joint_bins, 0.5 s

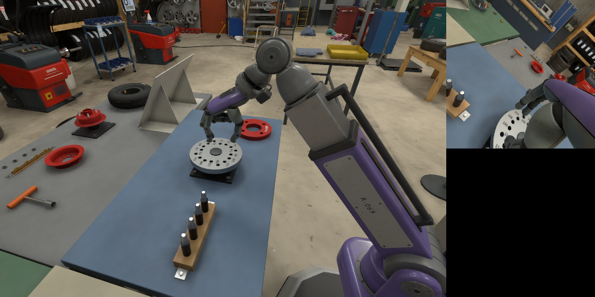R joints 18 136 93 11 -101 -14, 537 -109 182, -1 -1 -100, 100 2 -1, 44, tips 15 18 122, 23 78 123, 6 76 123, -9 31 78, -18 32 70. Torso joints 350. Camera 441 361 492, 16 -79 -59, -98 -19 -1

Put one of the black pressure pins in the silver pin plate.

79 119 110 101 140 161 128 128 128 128 128 129 128 128 130 128 128 128 128 128 128 128 128
